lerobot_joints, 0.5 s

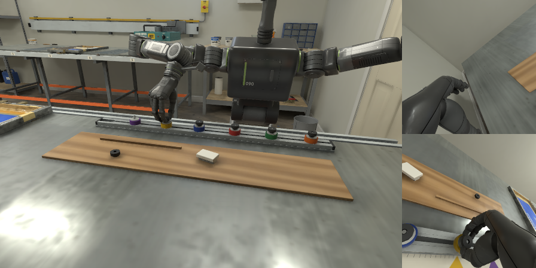R joints 136 73 -116 131 -117 80 -98, 471 -317 46, 0 0 -100, 93 -37 0, 19, tips 15 29 124, 24 62 125, 6 64 125, -10 40 63, -21 40 57. L joints 137 60 -71 85 87 -105 24, 504 382 333, 0 0 -100, -100 0 0, 96, tips 15 12 123, 21 -106 124, 4 -106 125, -13 -107 122, -28 -104 102. Torso joints 134. Base. Camera 1186 -52 337, -89 -17 -42, -20 98 2
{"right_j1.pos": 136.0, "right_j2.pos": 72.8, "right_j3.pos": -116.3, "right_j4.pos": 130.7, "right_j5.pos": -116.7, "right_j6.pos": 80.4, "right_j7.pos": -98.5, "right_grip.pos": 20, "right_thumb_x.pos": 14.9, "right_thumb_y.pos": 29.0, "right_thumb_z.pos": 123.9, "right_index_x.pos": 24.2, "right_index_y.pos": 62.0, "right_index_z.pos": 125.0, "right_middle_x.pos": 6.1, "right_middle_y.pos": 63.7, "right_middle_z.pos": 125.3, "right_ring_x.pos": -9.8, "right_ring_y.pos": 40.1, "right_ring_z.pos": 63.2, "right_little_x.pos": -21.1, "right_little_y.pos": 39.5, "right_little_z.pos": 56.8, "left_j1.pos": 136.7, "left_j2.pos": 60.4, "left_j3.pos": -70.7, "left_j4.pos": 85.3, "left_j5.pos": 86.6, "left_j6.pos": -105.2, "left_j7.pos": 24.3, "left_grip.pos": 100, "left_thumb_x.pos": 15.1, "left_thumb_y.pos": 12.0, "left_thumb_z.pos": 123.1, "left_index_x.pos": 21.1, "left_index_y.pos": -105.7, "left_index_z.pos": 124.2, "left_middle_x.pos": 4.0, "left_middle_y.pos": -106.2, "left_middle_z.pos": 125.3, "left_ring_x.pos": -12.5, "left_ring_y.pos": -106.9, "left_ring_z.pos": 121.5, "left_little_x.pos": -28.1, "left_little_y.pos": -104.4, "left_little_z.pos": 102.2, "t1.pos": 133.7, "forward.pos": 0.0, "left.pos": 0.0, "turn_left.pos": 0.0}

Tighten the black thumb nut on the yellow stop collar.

{"right_j1.pos": 133.8, "right_j2.pos": 50.8, "right_j3.pos": -118.3, "right_j4.pos": 117.4, "right_j5.pos": -98.7, "right_j6.pos": 106.7, "right_j7.pos": -40.1, "right_grip.pos": 4, "right_thumb_x.pos": 15.9, "right_thumb_y.pos": 41.1, "right_thumb_z.pos": 121.1, "right_index_x.pos": 23.1, "right_index_y.pos": 56.7, "right_index_z.pos": 123.3, "right_middle_x.pos": 5.5, "right_middle_y.pos": 55.4, "right_middle_z.pos": 122.4, "right_ring_x.pos": -9.8, "right_ring_y.pos": 40.1, "right_ring_z.pos": 58.7, "right_little_x.pos": -20.8, "right_little_y.pos": 39.5, "right_little_z.pos": 53.7, "left_j1.pos": 136.7, "left_j2.pos": 60.5, "left_j3.pos": -70.7, "left_j4.pos": 85.5, "left_j5.pos": 86.6, "left_j6.pos": -105.2, "left_j7.pos": 24.3, "left_grip.pos": 100, "left_thumb_x.pos": 15.1, "left_thumb_y.pos": 12.0, "left_thumb_z.pos": 123.1, "left_index_x.pos": 21.1, "left_index_y.pos": -105.7, "left_index_z.pos": 124.2, "left_middle_x.pos": 4.0, "left_middle_y.pos": -106.2, "left_middle_z.pos": 125.3, "left_ring_x.pos": -12.5, "left_ring_y.pos": -106.9, "left_ring_z.pos": 121.5, "left_little_x.pos": -28.1, "left_little_y.pos": -104.4, "left_little_z.pos": 102.2, "t1.pos": 134.1, "forward.pos": 0.0, "left.pos": 0.0, "turn_left.pos": 0.0}
